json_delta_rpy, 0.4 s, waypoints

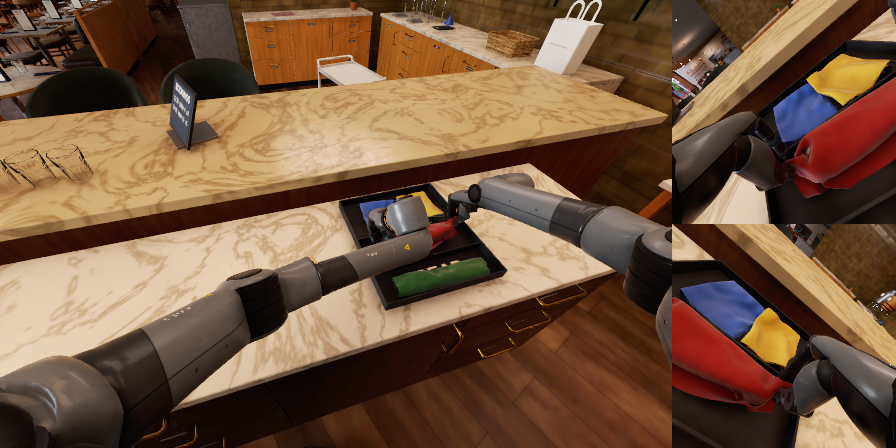R 747 -293 61, -1 -1 -100, 92 38 -1, 0, tips 15 35 123, 24 48 124, 6 47 124, -13 48 121. L 655 -78 63, 0 0 -100, -92 -38 0, 0, tips 16 -34 124, 24 -52 125, 6 -50 126, -13 -47 121. Base. Head 6 46. Camera 131 8 646, 69 7 -72, 10 -100 0

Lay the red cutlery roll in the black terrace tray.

{"right": {"position": {"x": -3.2, "y": -0.8, "z": -5.5}, "thumb": {"thumb_x": 4.8, "thumb_y": 26.6, "thumb_z": -11.3}, "index": {"index_x": -1.0, "index_y": -16.5, "index_z": -8.2}, "middle": {"middle_x": 0.0, "middle_y": -7.8, "middle_z": -4.2}, "ring": {"ring_x": -0.5, "ring_y": 0.6, "ring_z": 0.0}}, "left": {"position": {"x": -2.9, "y": -0.7, "z": -4.6}, "thumb": {"thumb_x": 5.0, "thumb_y": -31.6, "thumb_z": -13.9}, "index": {"index_x": -2.0, "index_y": 18.7, "index_z": -8.0}, "middle": {"middle_x": 0.0, "middle_y": 11.1, "middle_z": -6.1}, "ring": {"ring_x": 0.4, "ring_y": -0.9, "ring_z": 0.0}}}
